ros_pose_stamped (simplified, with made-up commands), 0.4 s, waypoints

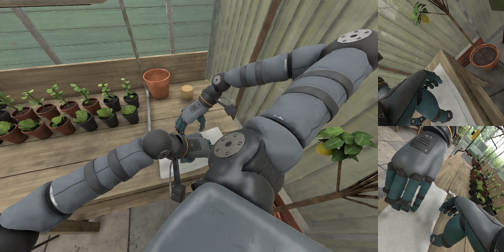R 248 -348 49, -2 0 -100, 64 77 -1, 63, tips 15 8 124, 21 85 125, 4 86 125, -13 86 121, -27 84 111. L 179 -254 49, 20 -16 -97, 66 75 1, 72, tips 15 -3 124, 21 -91 125, 4 -91 125, -13 -91 122, -28 -92 108. Camera 93 -70 467, 34 -55 -77, -85 -52 0
right_pose: {position: {x: 0.2480, y: -0.3475, z: 0.0494}, orientation: {x: -0.340, y: -0.940, z: 0.005, w: 0.008}}
right_gripper: {position: 0.0625}
right_thumb: {thumb_x: 0.0153, thumb_y: 0.0080, thumb_z: 0.1244}
right_index: {index_x: 0.0207, index_y: 0.0853, index_z: 0.1255}
right_middle: {middle_x: 0.0038, middle_y: 0.0857, middle_z: 0.1249}
right_ring: {ring_x: -0.0125, ring_y: 0.0855, ring_z: 0.1213}
right_little: {little_x: -0.0267, little_y: 0.0839, little_z: 0.1106}
left_pose: {position: {x: 0.1793, y: -0.2537, z: 0.0493}, orientation: {x: 0.350, y: 0.928, z: -0.040, w: 0.121}}
left_gripper: {position: 0.0725}
left_thumb: {thumb_x: 0.0149, thumb_y: -0.0032, thumb_z: 0.1243}
left_index: {index_x: 0.0213, index_y: -0.0907, index_z: 0.1253}
left_middle: {middle_x: 0.0044, middle_y: -0.0907, middle_z: 0.1251}
left_ring: {ring_x: -0.0127, ring_y: -0.0908, ring_z: 0.1220}
left_little: {little_x: -0.0278, little_y: -0.0923, little_z: 0.1081}

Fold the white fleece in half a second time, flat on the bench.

right_pose: {position: {x: 0.2513, y: -0.3338, z: 0.0434}, orientation: {x: -0.338, y: -0.941, z: 0.004, w: 0.007}}
right_gripper: {position: 0.0631}
right_thumb: {thumb_x: 0.0153, thumb_y: 0.0080, thumb_z: 0.1243}
right_index: {index_x: 0.0207, index_y: 0.0857, index_z: 0.1254}
right_middle: {middle_x: 0.0042, middle_y: 0.0861, middle_z: 0.1249}
right_ring: {ring_x: -0.0132, ring_y: 0.0864, ring_z: 0.1219}
right_little: {little_x: -0.0270, little_y: 0.0874, little_z: 0.1096}
left_pose: {position: {x: 0.1681, y: -0.2699, z: 0.0433}, orientation: {x: 0.349, y: 0.929, z: -0.040, w: 0.121}}
left_index: {index_x: 0.0212, index_y: -0.0913, index_z: 0.1253}
left_middle: {middle_x: 0.0048, middle_y: -0.0910, middle_z: 0.1249}
left_ring: {ring_x: -0.0125, ring_y: -0.0904, ring_z: 0.1219}
left_little: {little_x: -0.0283, little_y: -0.0915, little_z: 0.1084}
